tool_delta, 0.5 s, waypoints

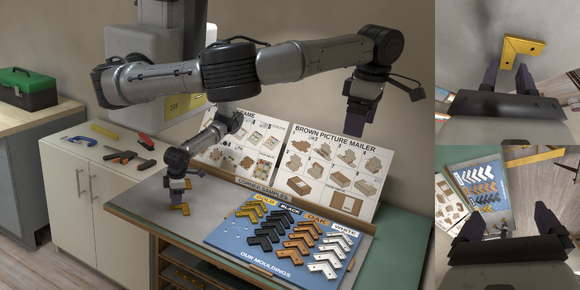R 338 313 816, 0 100 0, -53 0 -85, 94. L -102 844 1276, 0 100 0, 23 0 -97, 36. Base. Camera 902, 3 43 90, 100 -7 0

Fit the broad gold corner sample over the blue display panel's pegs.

R500500500 L501499530500500500500
